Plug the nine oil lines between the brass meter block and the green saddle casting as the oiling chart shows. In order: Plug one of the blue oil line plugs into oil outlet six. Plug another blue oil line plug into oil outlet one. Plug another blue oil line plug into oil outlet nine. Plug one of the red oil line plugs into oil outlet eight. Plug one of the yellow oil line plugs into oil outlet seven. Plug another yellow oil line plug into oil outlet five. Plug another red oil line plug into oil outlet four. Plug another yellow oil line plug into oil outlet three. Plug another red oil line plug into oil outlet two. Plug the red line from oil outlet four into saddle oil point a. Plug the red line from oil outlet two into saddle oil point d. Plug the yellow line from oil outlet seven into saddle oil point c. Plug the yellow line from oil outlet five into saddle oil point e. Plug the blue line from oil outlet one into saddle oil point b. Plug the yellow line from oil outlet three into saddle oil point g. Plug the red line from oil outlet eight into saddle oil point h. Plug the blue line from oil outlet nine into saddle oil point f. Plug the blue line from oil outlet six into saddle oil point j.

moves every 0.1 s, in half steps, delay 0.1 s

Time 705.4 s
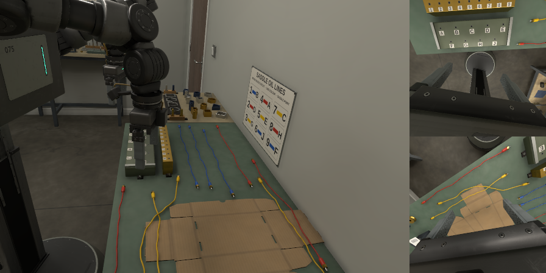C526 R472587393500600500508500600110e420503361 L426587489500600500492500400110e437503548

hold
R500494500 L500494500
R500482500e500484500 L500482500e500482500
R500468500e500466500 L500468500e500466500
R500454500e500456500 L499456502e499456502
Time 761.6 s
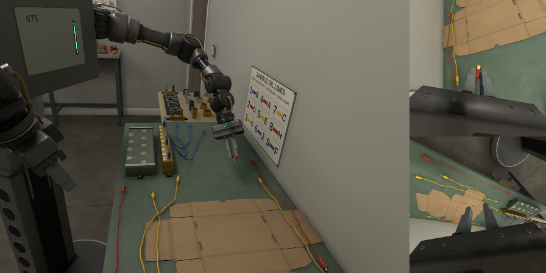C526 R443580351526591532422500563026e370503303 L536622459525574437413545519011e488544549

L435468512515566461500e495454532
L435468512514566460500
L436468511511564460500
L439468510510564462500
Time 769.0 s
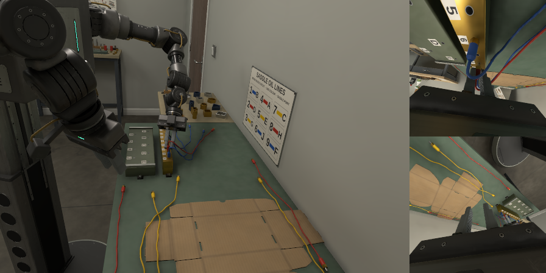C526 R461580367520591536412500548026e397503307 L475629477496571429600500494011e468542576

hold
hold
L499508502
L499512502
L499516502
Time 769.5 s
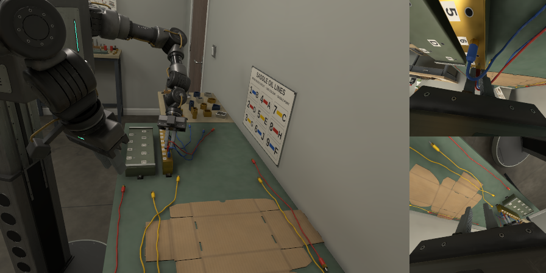C526 R461580367520591536412500548026e397503307 L475629477496570429600500494011e467542576

L499518502
L499520502
L500522500
L500520500
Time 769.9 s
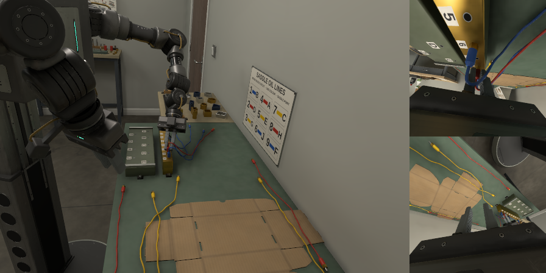C526 R460580367520591536412500548026e397503307 L475631477496570428600499494011e467543576

L499524502
L503502500500500500500
L500502500504500501500
hold
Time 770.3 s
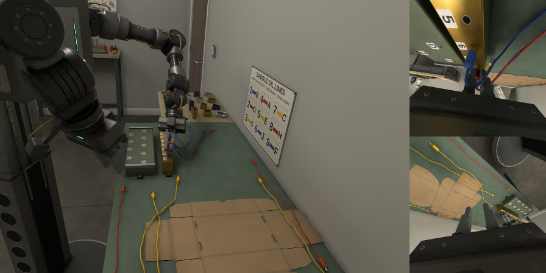C526 R460580367520591536412500548026e397503307 L475631477496569427600499494011e467544576

hold
hold
hold
hold
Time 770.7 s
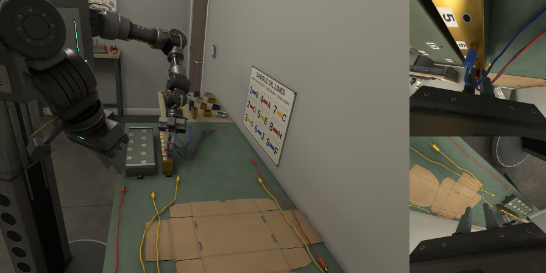C526 R460580367520591536412500548026e397503307 L475631477496570429600500494011e467544575

L500500500503500500500
hold
hold
L499500502500500500510
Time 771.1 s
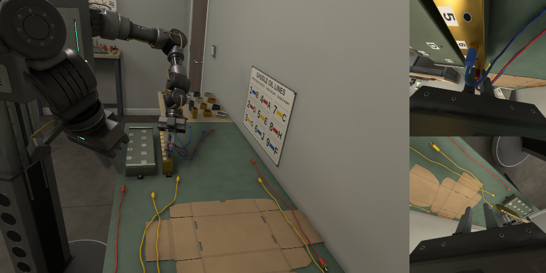C526 R461580367520591536412500548026e397503307 L475631477496571429600500494011e467543575

L499500502500500500508
hold
hold
L500494503
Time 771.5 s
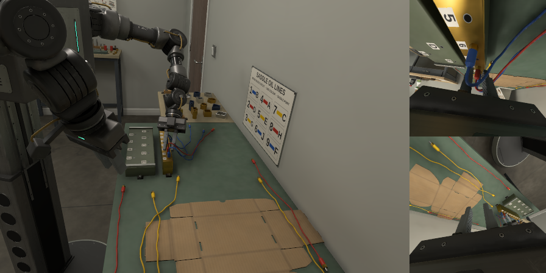C526 R461580367520591536412500548026e397503307 L475631477496571429600500494019e467543575

L501472518
L501444534500500500506
L503412532
L501394518500500500505e485430532
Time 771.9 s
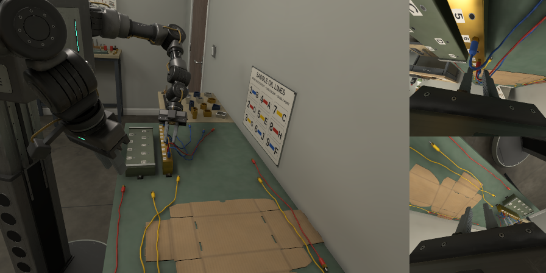C526 R461580367520591536412500548026e397503307 L475622482496571429600500494025e465539580

L499406507e489434524
L500430503
L500464500
L501488498
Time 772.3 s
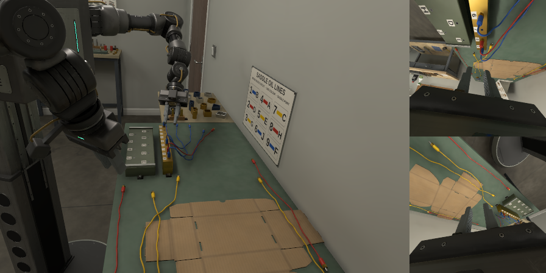C526 R460580366520591536412500548026e397503307 L475604484496571429600499494027e462526586

hold
hold
B500500502
B500500511
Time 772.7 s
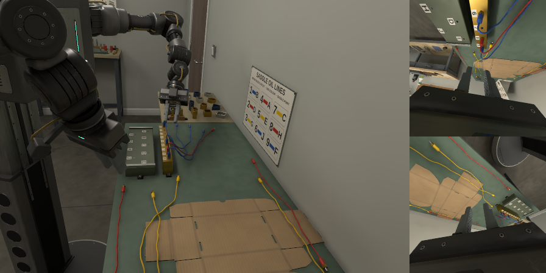C526 R461580367520591536412500548026e397503307 L475603484496571429600500494027e462525586

L500500500 B500500529
R502500504 B500500545
L501502508 B500500551
B500500545
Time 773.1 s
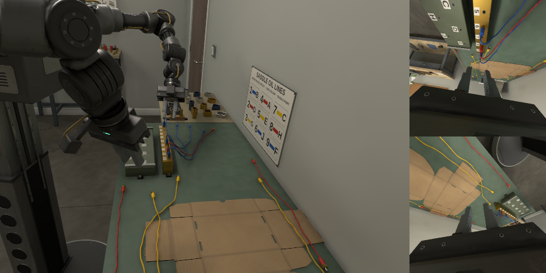C526 R470580376516591538408500539026e410503310 L473603494503571430600500504027e452525594

B500500532
B500500513
R496502489 L499498489
L500498490
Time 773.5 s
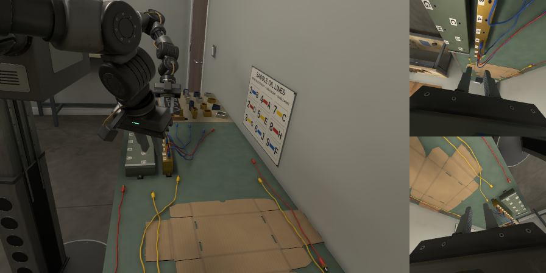C526 R476580386513591538405500532026e425503315 L470604504509570430599500512027e438525602

hold
R502498504
hold
hold
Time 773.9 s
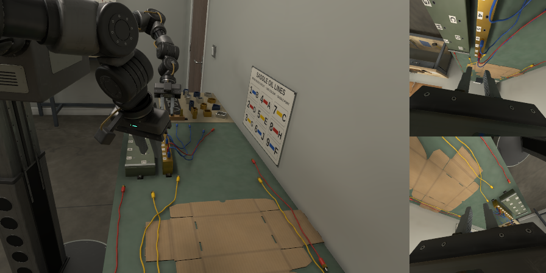C526 R476580385513591539405500532026e424503315 L470603503508571430599500511027e439525601

hold
hold
hold
R505522529500496500500 L500496510502484514500
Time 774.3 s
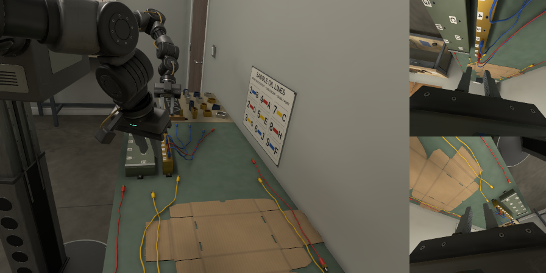C526 R476580385513591539405500532026e424503315 L470603503508571430599500511027e439525602

R512546563503490500500 L501490521501468528500
R516568586504488501500 L503486528501456541500
R518578600504486501500 L503486532500448548500
R518582603506484499500e596534572 L503484532502444550500
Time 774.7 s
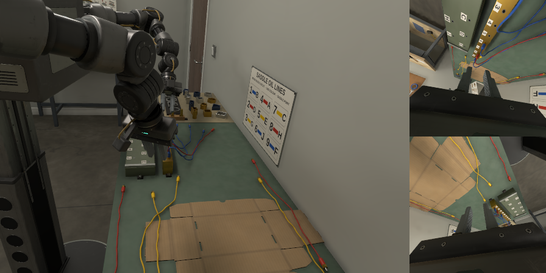C526 R478591399510591541403499526026e435505321 L470601507509573433590522536027e437523603

R519584606507484498500 L501482531503442548500
R517584605507484498500 L501482531501442547500e484478510
R517584605507484498500 L501484531501442547500e487474510
R517584605505486497500 L503482532501440547500
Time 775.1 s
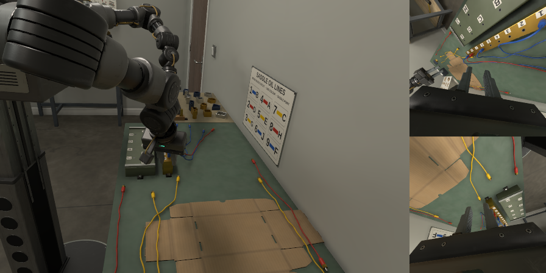C526 R483609422505589546401499513026e455515338 L471597514510577437554549569027e433519606

R518582603505486497500 L503482532501440544500
R516572594506488499500 L501482531501438544500
R514560577504492498500e530552572 L501484531500438543500
R510546559e521534557 L501482531501436541500
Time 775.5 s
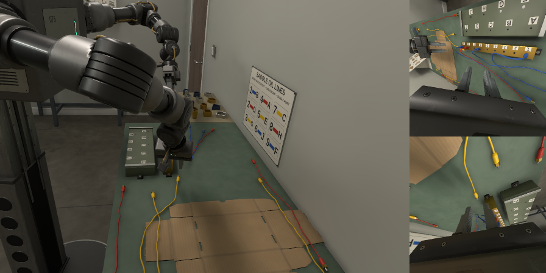C526 R486626443501587549400499503026e467529357 L471594521511581443499558582027e429516608

R508532542 L501482531501436541500
R504520524 L499482530499436540500
R502510514 L501482531500436538500e486482505
R501504506 L501482531500436536500e486480505
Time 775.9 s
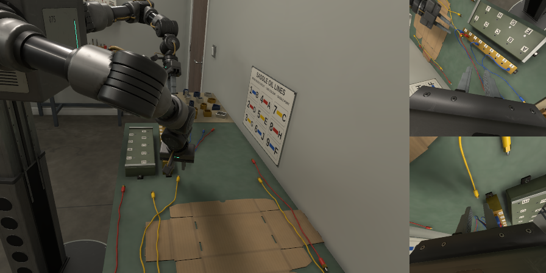C526 R488632451501587550400500503026e471536367 L471590529512585448445549567027e425513610

L502482530500434536500
L501484531498434534500
L503482532498432534500
R500500500 L503482532498432534500
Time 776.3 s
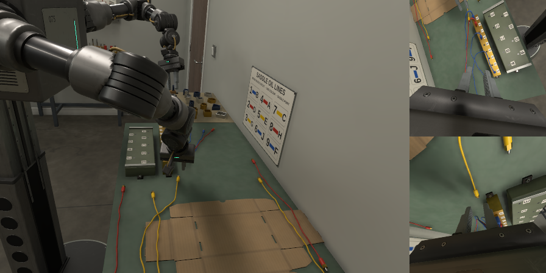C526 R488632451501587550400500503026e471536368 L472586536514588454409530529027e422510612

L501484531498434532500
L502484527499440527500e489486504
L501486521498450522500e492484501
L502490517499462517500e496494502
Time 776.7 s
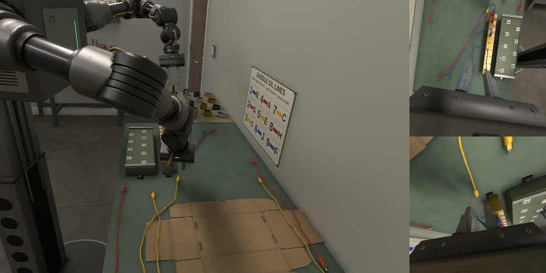C526 R488632451501587550400500503026e471536368 L472582542515590460402508483027e419508613

L500492513499472512500e496500502
L499496507499482507500e497496500
L499498504500490503500
hold
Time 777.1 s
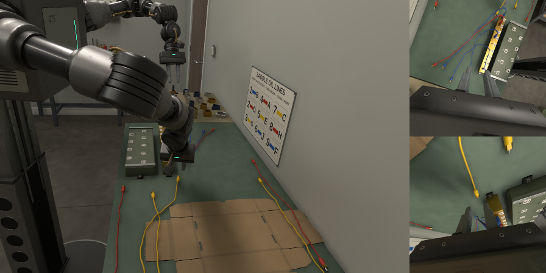C526 R488633451501587550400500503026e471536368 L472581545515591462407500464027e418507613

hold
hold
R502510504507500501503
R504522508517498501505
R504530511523498500500
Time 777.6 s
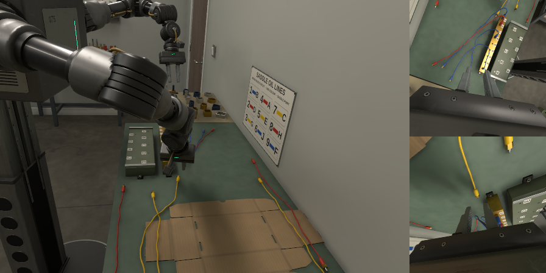C526 R488633452501586552400500503026e471537367 L472581545515591462407501464027e418507613

R506534512527500498500 L501500498
R506542512527500498500
R504546511523498500500
R502538507513500500500
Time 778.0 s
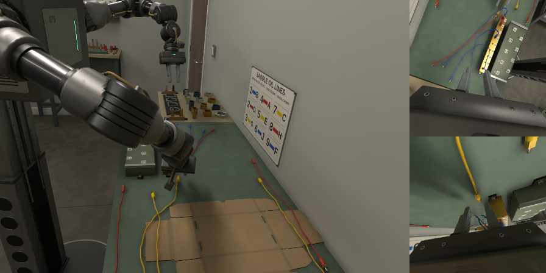C526 R489641454501575567400500501031e466550364 L472581545515591462407501464027e418507613

R500526503
R500514500
R499506502
R500504500
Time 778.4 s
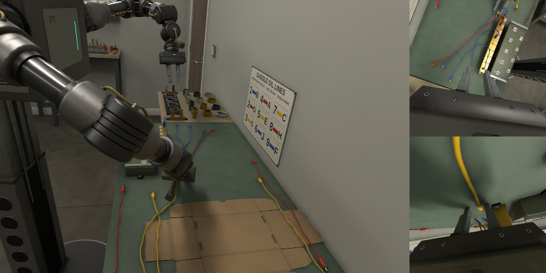C526 R489647455501571571400500501031e464557364 L472581545515591462407500464027e418507613

hold
hold
R500504500500500500469
hold
hold
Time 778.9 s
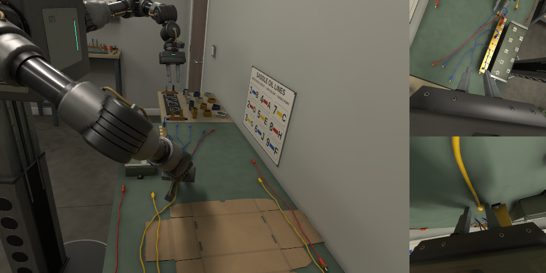C526 R489647455501570571400500501031e464557364 L472581545515591462407501464027e418507613

hold
hold
hold
hold
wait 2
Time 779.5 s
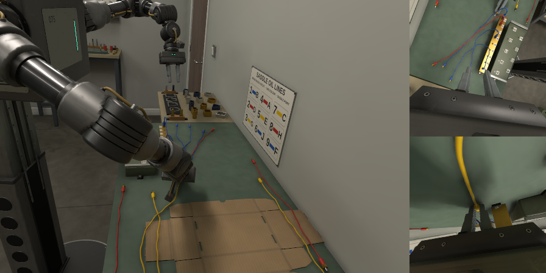C526 R490647455501570571400500501011e464557364 L472581545515591462407501464027e418507613

Re488522493
Re477540487
Re471546488
Re472544491
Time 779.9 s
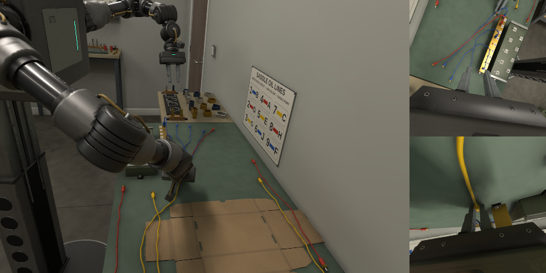C526 R490647455501570571400500501011e462561362 L472581545515591462407501464027e418507613

Re471546495
Re470550499
Re470548502
Re472544506
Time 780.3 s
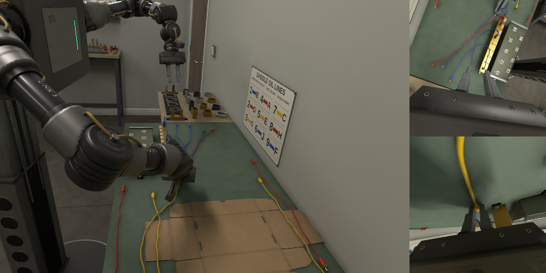C526 R490647455501570571400500501011e455571361 L472581545515591462407501464027e418507613

Re471546511
Re470546515
Re472546519
Re473544522
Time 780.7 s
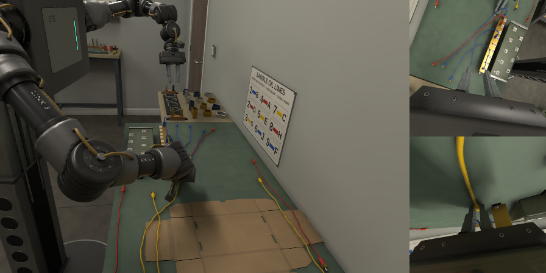C526 R490647455501570571400500501011e449580362 L472581545515591462407501464027e418507613

Re472544526
Re474540530
R499492502e479532527
R500458503e498506506
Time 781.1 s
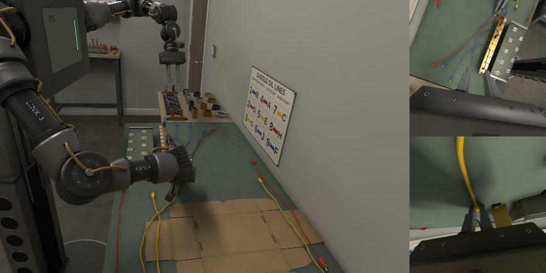C526 R490647455501570571400500501011e443589367 L472581545515591462407501464027e418507613

R510424513e522480497
R529410541
R546416574
R562428597
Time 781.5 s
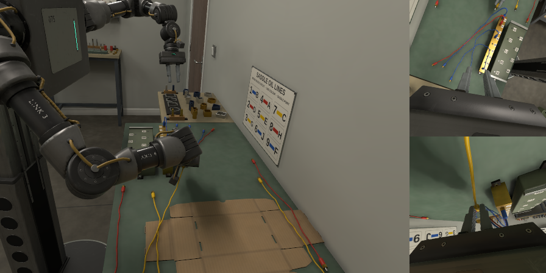C526 R494631461501570571400500502011e446587369 L472581544515591462407501464027e418507613

R567446606
R569450607
R565448605498498496500
R560446608500494487500
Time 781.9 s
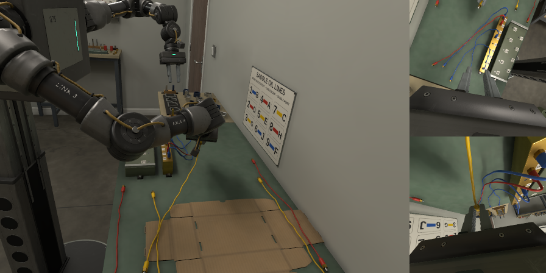C526 R508619484500570571400500501011e461575391 L473581545515591462407500464027e418507613

R541454603500486474500
R502472585499472449500
R468488564498462428500
R447496545496458418500
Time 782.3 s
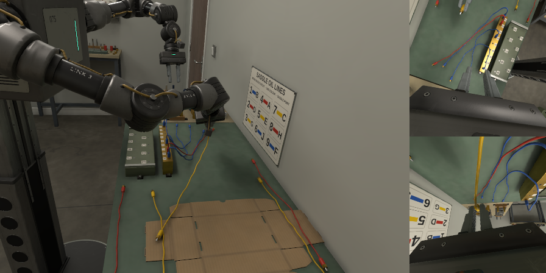C526 R513611505508570571405527484011e467563410 L473581545515591462407500464027e418507613

R438496530493458418500e477550464
R433496524487460419500
R433498521483464418500
R427498512476468417500
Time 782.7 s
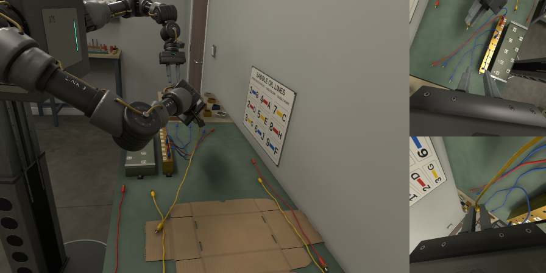C526 R500610512529564571447573456011e463573403 L472581544515591462407501464027e418507613

R423498491467470419500
R420496466458472421500
R421496448451476429500
R435494444454482451500e506490499
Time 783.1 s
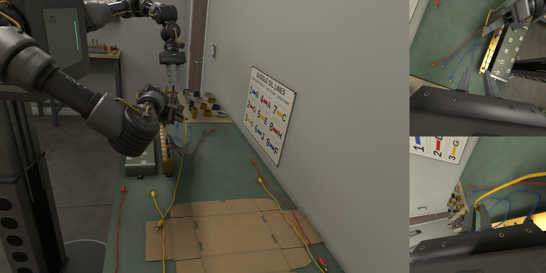C526 R483610508551558563506570429011e462573398 L472581545515591462407500464027e418507613

R449494445457488467500e472542503
R454492449459488471500e421608510
R457488454464490477500e367654523
R469490455471492485500e336650534
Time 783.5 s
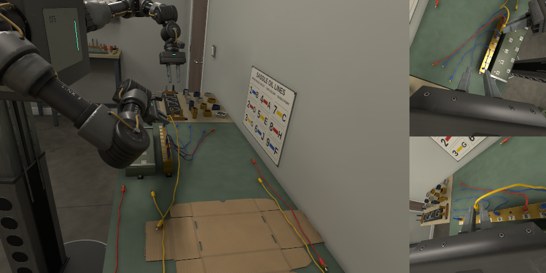C526 R471608497561561551531541414011e456582398 L473581545515591462407500464027e418507613

R475494455475494490500e344610538
R476496456475496493500e365576539
R476496459475496493500e396546533
R476496459475494493500e418532527
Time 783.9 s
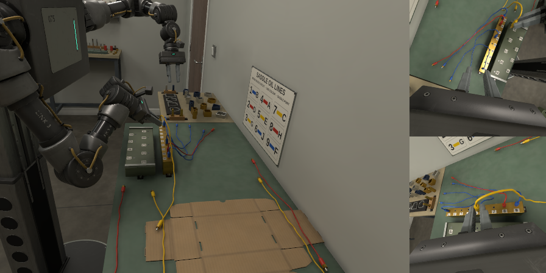C526 R464606487562566542538521410011e422608405 L472581545515591462407501464027e418507613

R481512462475492493500e449518506
R486538466474492495500e482508484
R496544476480494497500e510498475
R503536492490496500500
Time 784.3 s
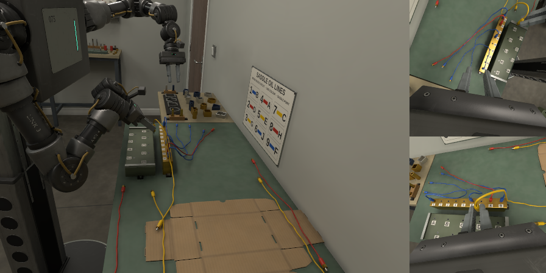C526 R460611480564570533544502410011e410613406 L472581545515591462407501464027e418507613

R506522502
R505512504
R500506503
hold
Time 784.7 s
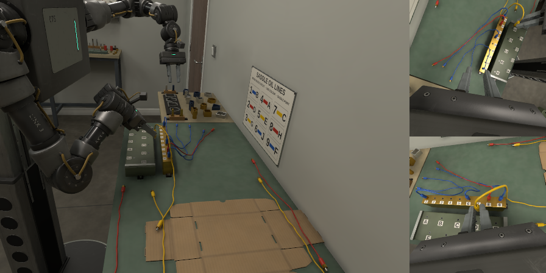C526 R461615480563571532545500411011e414612403 L473581545515591462407500464027e418507613

hold
R501500498
hold
hold
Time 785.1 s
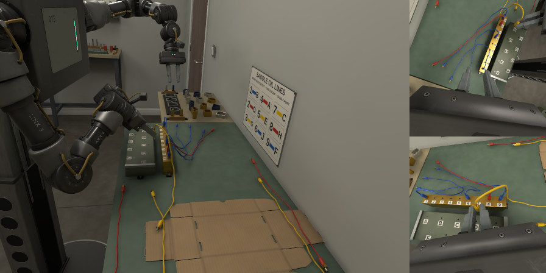C526 R461615479563571532545500411011e415612403 L472581545515591462407501464027e418507613

hold
hold
hold
R503500500
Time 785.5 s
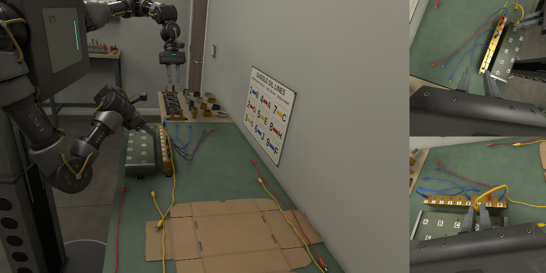C526 R461615480563571532545500411011e415612403 L472581545515591462407501464027e418507613

R515500507
R529502515
R543506523
R549512525
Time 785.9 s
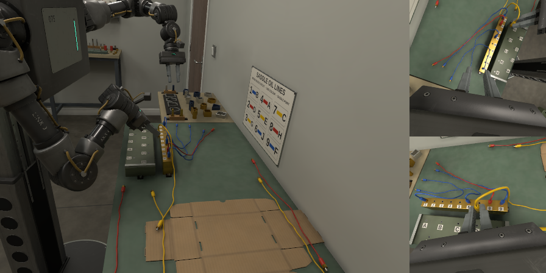C526 R466615482563571532545500411011e418610404 L472581545515591462407501464027e418507613

R540526521
R525542514
R512546504
R504540498
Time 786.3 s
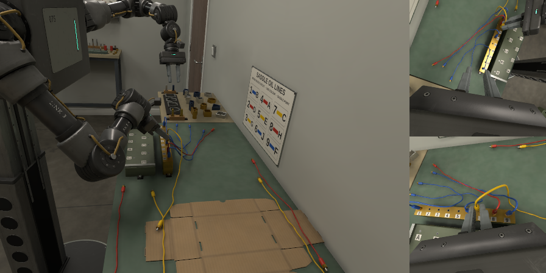C526 R473622486564570531544499410011e439599401 L472581545515591462407501464027e418507613

R498528499
R498518499
R498512499
R498510499
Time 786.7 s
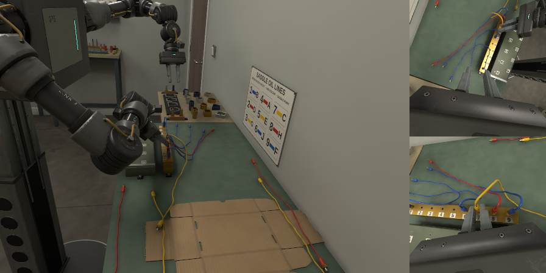C526 R473628486563571532545500411011e451588398 L472581545515591462407501464027e418507613

R500508500
R500508500
hold
hold
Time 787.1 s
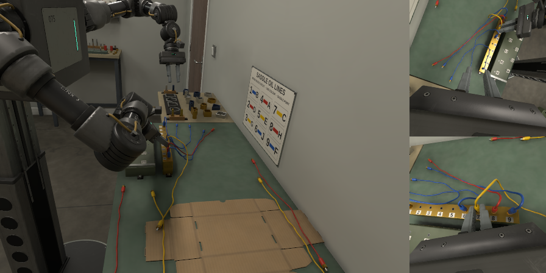C526 R473629486564570532545500411011e454585398 L472581545515591462407501464027e418507613

R500506500
R500510500
R500514500
R500516500
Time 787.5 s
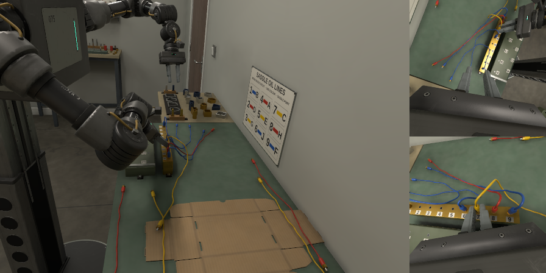C526 R473629486564570532545500411011e455584398 L472581545515591462407501464027e418507613

R500520500
R500522500
R500518500
R500522500
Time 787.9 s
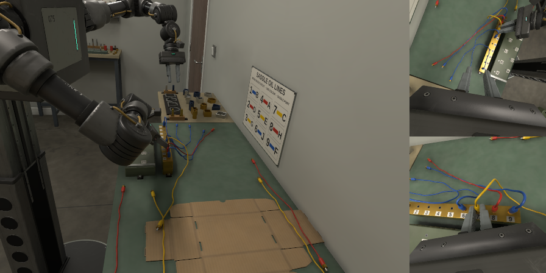C526 R473630486564569532545500410011e457580399 L472581545515591462407501464027e418507613

R500526500
R502500501499500502500
R502498501498500503500
hold
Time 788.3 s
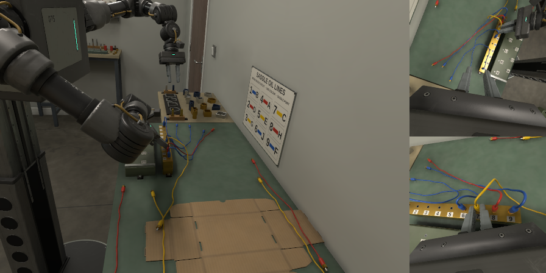C526 R473631486564570532545500411011e458579399 L472581545515591462407500464027e418507613

hold
hold
hold
R498498499499500502500
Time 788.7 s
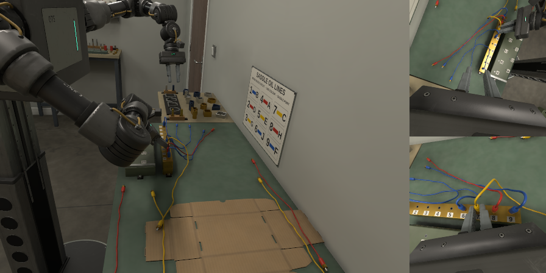C526 R474631486564570532544500410011e457581399 L472581545515591462407501464027e418507613

hold
hold
hold
R498498499500500500510
